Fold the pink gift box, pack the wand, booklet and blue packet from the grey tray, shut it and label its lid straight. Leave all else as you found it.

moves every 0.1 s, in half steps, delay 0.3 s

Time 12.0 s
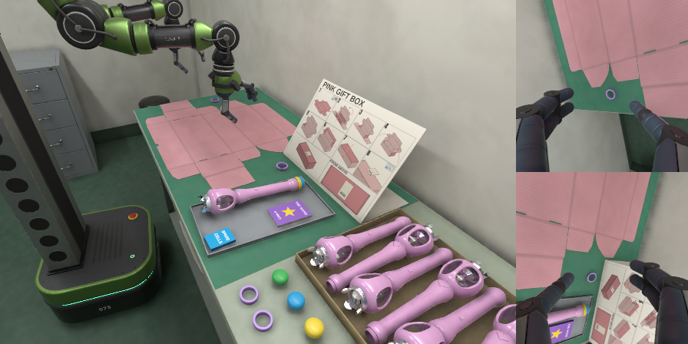C536 R487608483537585539558447561078t500451646i512547647m488547647e392541457 L428608601552585506416553490079t500548646i512452647m488452647e334549564

R497510500e503508500 L497510500e504510502
R499524498e503524500 L499524498e504526502
R499542498e503542500 L499542498e504542502
R499558498e506550501 L499558498e504552502
R499564498e506552501 L499564498e503554500
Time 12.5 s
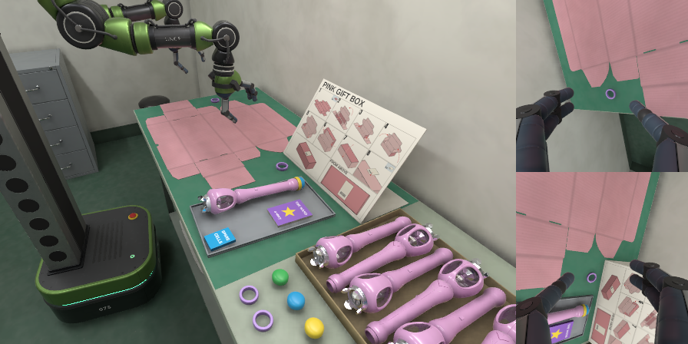C536 R487608483537585538558447561078t500451646i512547647m488547647e392541457 L428608602552585506416553490079t500548646i512452647m488452647e334550564

R497562500e506552501 L497562500e503554500
R497556500e503552500 L497556500e503554500
R497552500e503554500 L497552500e503554500
R497554500e503554500 L497554500e504556502
R497554500e504554502 L499554498e504556502
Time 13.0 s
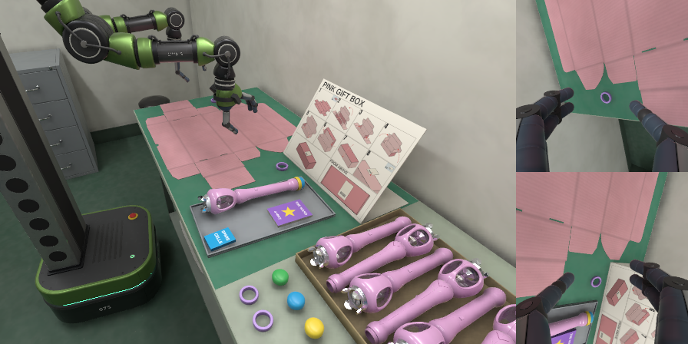C536 R487619483537585539558447561078t500451646i512547647m488547647e392550457 L428619601552585506416553490079t500548646i512452647m488452647e335559564

R497554500e503554500 L499554498e504556502
R499552498e503554500 L500552500e504556502
R499550498e503554500 L498550501e503556500
R497542500e503554500 L498542501e503556500
R497526500e503538500 L497526500e503540500
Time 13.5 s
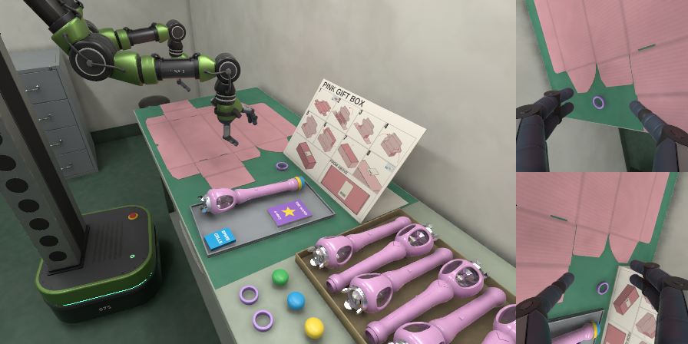C536 R487630483537585539558447561078t500451646i512547647m488547647e392561457 L428630601552585506416553490079t500548646i512452647m488452647e335570564

hold
hold
hold
hold
E488501
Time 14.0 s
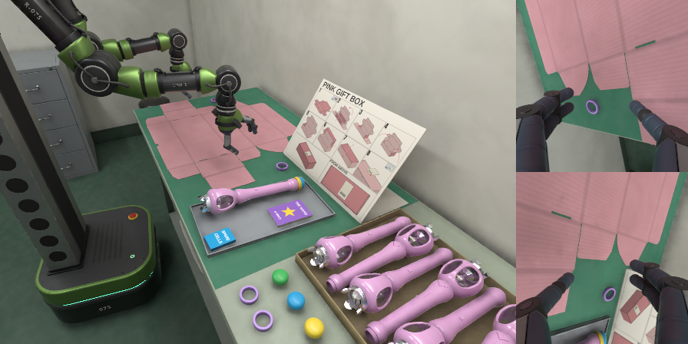C536 R487638483536585539558447561078t500451646i512547647m488547647e392571457 L428638601553585506416553490079t500548646i512452647m488452647e334580564

E462502
E428504
E399506
E385507
E391507
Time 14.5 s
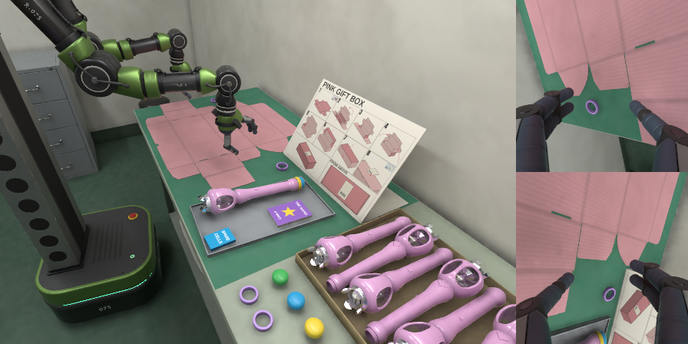C536 R487638483536585539558447561078t500451646i512547647m488547647e392571457 L428638601552585506416553490079t500548646i512452647m488452647e334580564

E418505
hold
hold
hold
hold
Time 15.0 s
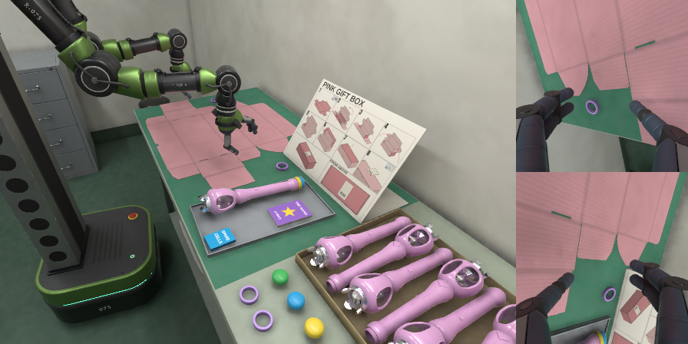C536 R487638483536585539558447561078t500451646i512547647m488547647e392571457 L428638601552585506416553490079t500548646i512452647m488452647e334580564

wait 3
R515516513 L515518507
R530534524 L531536514
R542552532 L545554518
R542560532500498500500 L545560518500498500500
R530558524 L532558512
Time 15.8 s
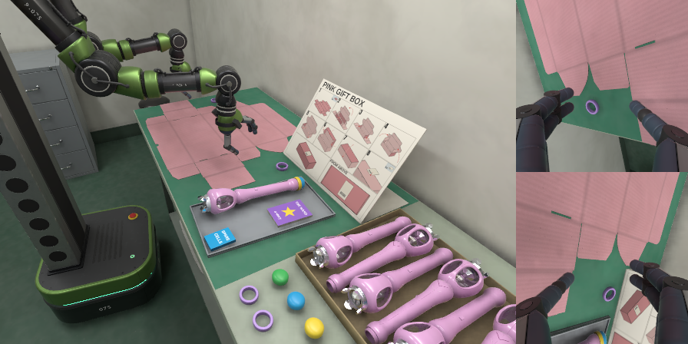C536 R487638483536585539558447561078t500451646i512547647m488547647e392571457 L428638601552585506416553490079t500548646i512452647m488452647e335580564

R517548514 L517548507
R503530505 L504530501
hold
hold
R497506501 L500506500t500503500
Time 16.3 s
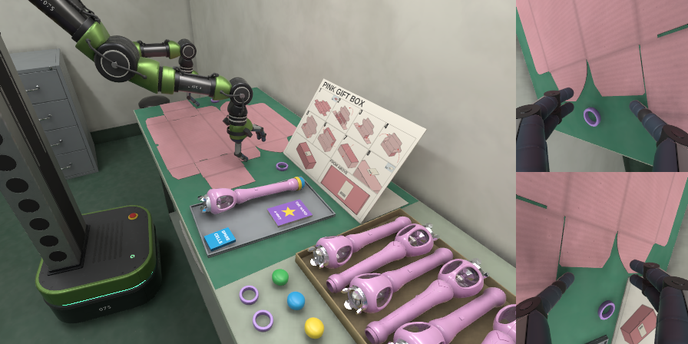C536 R495650489536585539558447562079t500451646i512547647m488547647e405562461 L436650605552585506416552490079t500548646i512452647m488452647e344577568

Rt500497500
Rt500496500 Lt500504500
Lt500504500
R493504502 L497504495
R484502505t500495500 L494504486t500505500
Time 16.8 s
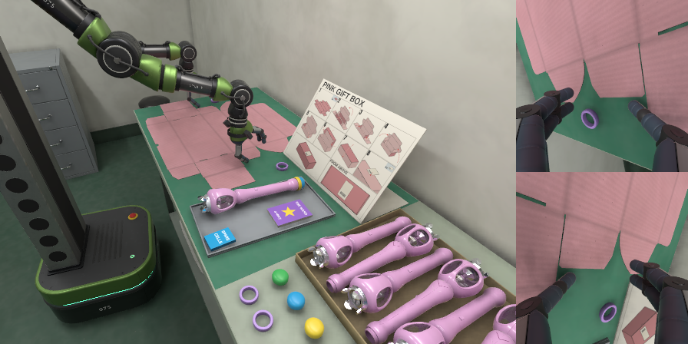C536 R495651489536585538558447562076t500454645i512547647m488547647e407560462 L436651605552585507415552490077t500546645i512452647m488452647e345576568

R475500507 L491502482501502498500
R465500504502502501500t500495500 L487502488
R458500499503506499500t500494500 L482502496499504497500t500506501
R451502497502508501500 L480502504498506499500
R445502495500508500500 L478502510500508500500t500507500
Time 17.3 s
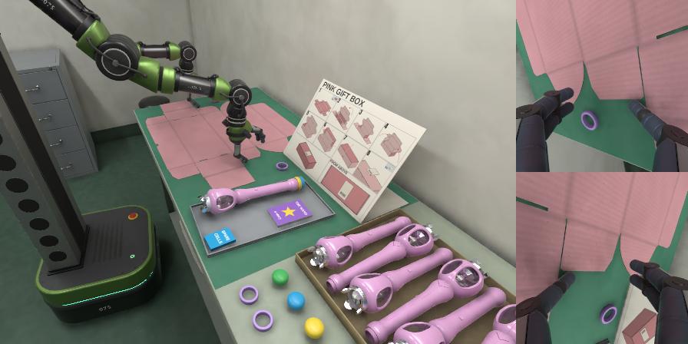C536 R493651490536585538558447562077t500453645i512547647m488547647e405562462 L436651603552585507415552490077t500547645i512452647m488452647e344577567

R442502496500508500500t500495500 L477504514500508500500
R440502496500508500500t500495500 L477504514500510500500t500507499
R440502498502510501500 L477504512500510500500t500507499
R444504497502508501500 L477504512500508500500
R451504497502508501500 L480504510500508500500
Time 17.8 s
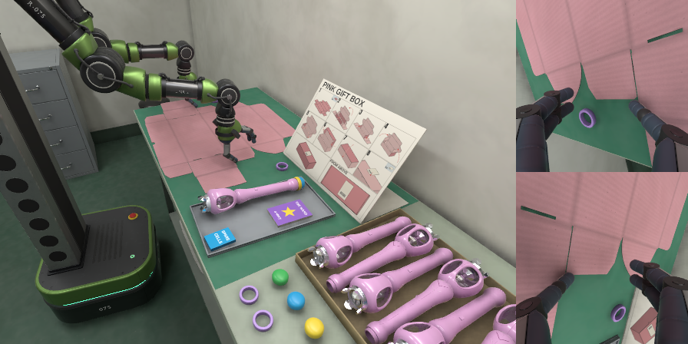C536 R484650489538585536561447559079t500451646i512547647m488547647e394569460 L433651604553585504415553494078t500547646i512452647m488452647e342578567

R461504498 L485504508t500507500
R473504498500504500500
Lt500508500
Lt500508499
hold
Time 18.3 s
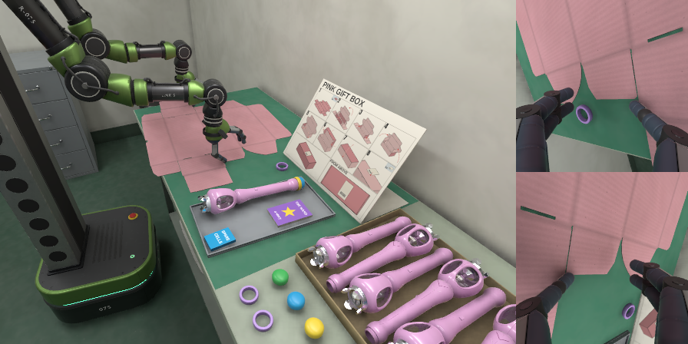C536 R475650489540585535564447556079t500451646i512547647m488547647e383575458 L430651606553585501415553498079t500548646i512452647m488452647e340578567

hold
R505502491 L496502513
R514498483 L498498525
R519488481 L499488529
R516474484 L501476523
R509448490 L500452513t500503500
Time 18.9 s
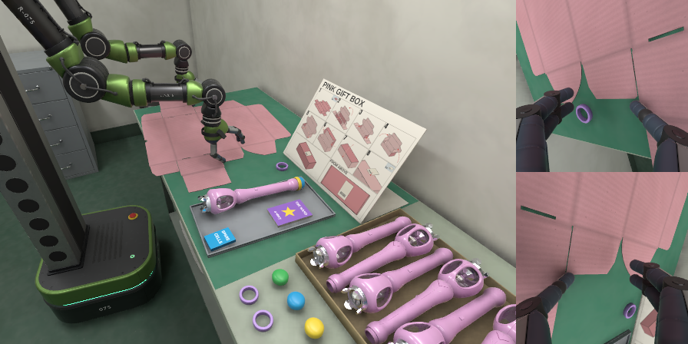C536 R475650488540585534564447556079t500451646i512547647m488547647e382575458 L429651607552585501415552498080t500549645i512452647m488452647e340578568

R497432497t500503500i500498500m500498500 L499432502501496498500t500498501
R462444509501504498500t500505500 L498442474500476506500t500491501i500504500m500504500
R424472520503508499500i500496499m500496499 L501466446498454512500t500497501i500500499m500500499
R396498530503512499500t500505500 L505490424496436518500t500495500i500502500m500502500
R384508534503514499500t500505498i500496496m500496496 L506500416493428521500t500501500i500496500m500496500
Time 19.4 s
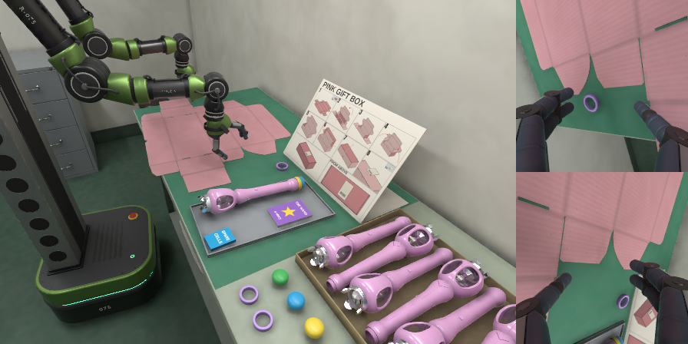C536 R478643486540585534564447556081t500449646i512547647m488547647e383575457 L430643611553585501415553497085t500554645i512452647m488452647e340578569

R382510536503514499500t500505497 L506504416491426520500
R382512536501514498500t500504500i500497499m500497499 L506504416489424520500t500502500i500496500m500496500
R382512534501514498500t500513499i500491498m500491498 L506504416488424519500
R382512534503514499500t500505493i500496493m500496493 L506504416486424519500t500502500i500498500m500498500
R380512533503512499500t500502493 L506504416482424515500
